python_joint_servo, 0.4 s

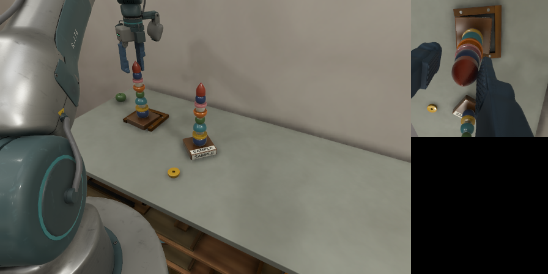R joints -29 56 52 0 72 141, 674 351 1020, 0 0 -100, 92 -38 0, 47. Torso joints 232. Base. Camera -17 -240 1352, 73 32 -60, 42 -90 4
arm.servo_j([-0.501, 0.981, 0.906, -0.005, 1.249, 2.468])
arm.gripper.move(0.047)
torso.move(0.232)
base.move(0.000, 0.000, 0.000)

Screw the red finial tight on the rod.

arm.servo_j([-0.497, 0.957, 0.878, -0.005, 1.302, 2.464])
